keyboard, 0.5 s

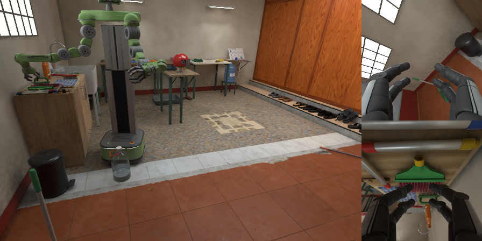R -1326 395 1848, -20 77 61, -95 1 -31, 32, tips 18 -25 146, 18 23 145, -18 23 146, -18 -23 146. L -355 290 1486, -84 27 -46, -3 84 54, 50, tips 18 33 147, 18 -33 147, -18 -33 147, -18 33 147. Base. Camera 1347, 1 39 92, 100 -2 0

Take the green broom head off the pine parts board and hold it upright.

R> d2 f62 w13 e1 z6 thumb 0 -3 1 index 0 4 1 middle 0 4 1 ring 0 -4 1
